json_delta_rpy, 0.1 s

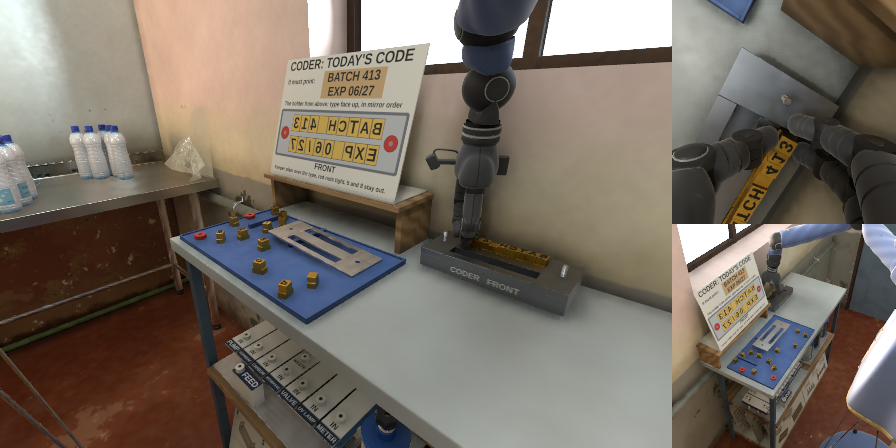R 882 -296 63, 11 7 -99, 83 55 13, 10, tips 0 -16 175, 15 13 175, -15 19 178. Base. Camera 313 -606 320, 58 73 -36, 78 -63 -2

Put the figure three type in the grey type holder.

{"arm": {"grip": 0.10, "middle": {"middle_x": 0.0, "middle_y": 1.1, "middle_z": 0.2}}}
